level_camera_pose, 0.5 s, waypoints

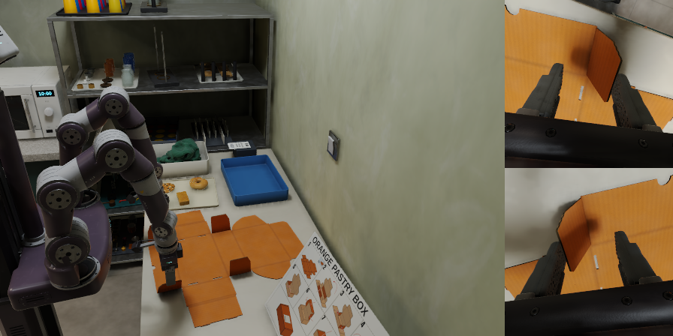R -253 918 965, -5 99 14, -33 -15 93, 60. L -339 919 1219, 4 99 -13, -33 14 93, 59. Base. Camera 1803, 1 48 88, 100 -2 0
R437730491495599514467485593060 L415730555504599487467514593059 B500500500

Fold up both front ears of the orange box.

R431734508486591538470459586048 L421734538513591462469540586048
